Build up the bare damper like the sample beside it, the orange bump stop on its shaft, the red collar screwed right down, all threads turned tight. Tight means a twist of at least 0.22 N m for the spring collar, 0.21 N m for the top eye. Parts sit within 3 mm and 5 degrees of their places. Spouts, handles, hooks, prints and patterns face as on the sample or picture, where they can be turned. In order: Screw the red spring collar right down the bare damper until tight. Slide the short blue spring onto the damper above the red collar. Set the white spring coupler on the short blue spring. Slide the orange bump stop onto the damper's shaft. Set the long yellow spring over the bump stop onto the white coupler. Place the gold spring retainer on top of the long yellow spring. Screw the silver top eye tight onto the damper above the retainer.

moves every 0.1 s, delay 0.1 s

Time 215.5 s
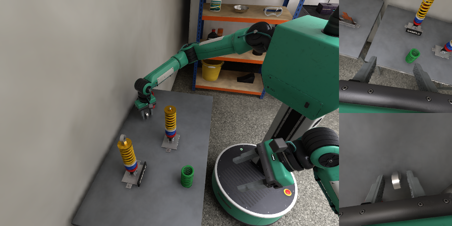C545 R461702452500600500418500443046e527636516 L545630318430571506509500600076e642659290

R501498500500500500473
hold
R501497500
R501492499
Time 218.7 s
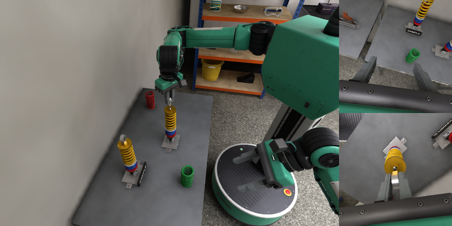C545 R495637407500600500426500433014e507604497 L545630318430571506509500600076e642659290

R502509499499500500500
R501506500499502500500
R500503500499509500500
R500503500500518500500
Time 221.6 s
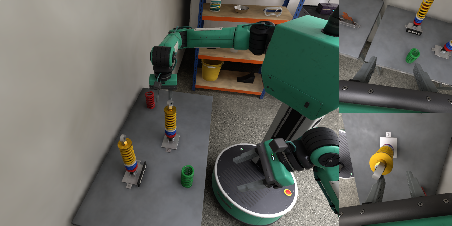C545 R490641413500600500400500501044e509606501 L545630318430571506509500600076e642659290

R509499477500491500500
R502499473500491500500
R494499476500492500500
R487499485500493500500
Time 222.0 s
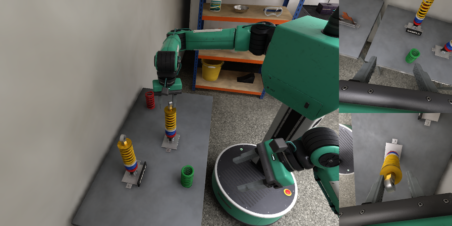C545 R492641403500600500401500487044e506606494 L545630318430571506509500600076e642659290

R483499496500492500500
R483499507500492500500
R488499516500492501500
R494499521500492501500
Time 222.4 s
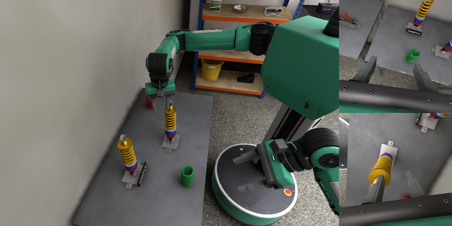C545 R485641402500600500403500476044e505606490 L545630318430571506509500600076e642659290

R503500521500492500500
R511500517500492500500
R517499508500492500500
R521499497500492500500
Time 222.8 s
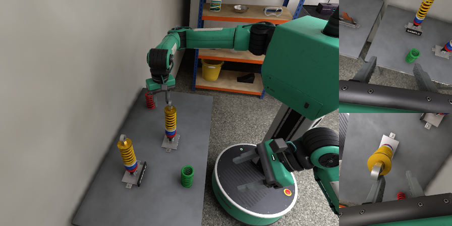C545 R487641410500600500407500464043e508605498 L545630318430571506509500600076e642659290

R520499486500492500500
R516499479500492500500
R508499475500492500500
R500499476500492500500
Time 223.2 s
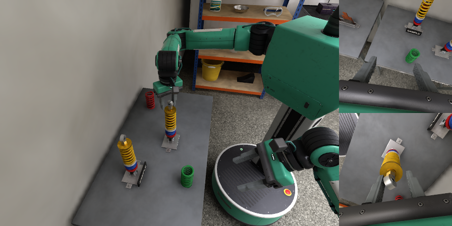C545 R494641404500600500412500453044e507606495 L545630318430571506509500600076e642659290

R491499484500492500500
R484499493500492500500
R482499504500492500500
R484500513500492500500
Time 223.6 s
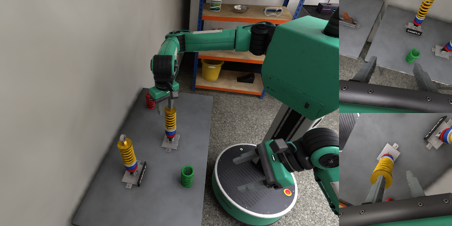C545 R489641398500600500418500442044e505606488 L545630318430571506509500600076e642659290

R490500519500492501500
R498499521500491501500
R509499517500491500500
R516499511500492500500
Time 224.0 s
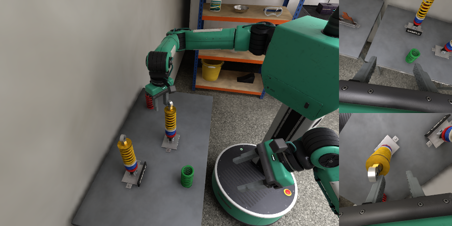C545 R486641406500600500426500432043e506605493 L545630318430571506509500600076e642659290

R521499501500492500500
R524499492500492500500
R521499483500492500500
R515499478500492499500
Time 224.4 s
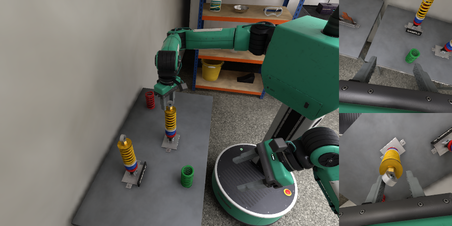C545 R494641405499600500435499424044e507606496 L545630318430571506509500600076e642659290

R504499479500492499500
R494499483500492500500
R485499490500492500500
R481499499500492500500
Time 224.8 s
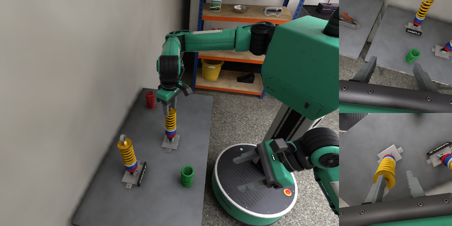C545 R494641397500600500445500416044e505606488 L545630318430571506509500600076e642659290

R482499509500492501500
R485500516500492501500
R494500518500492500500
R505499518500492500500
